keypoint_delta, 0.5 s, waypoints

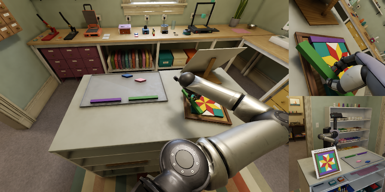R 277 490 430, 0 100 0, 95 0 30, 17, tips 13 25 104, 19 54 105, 5 54 105, -9 36 47. Base. Head -50 47. Camera 556, 0 73 68, 100 0 0

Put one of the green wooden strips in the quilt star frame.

R656503477514500513487500487t501513496i500494498m499494497r500501500 B500500500 E501500
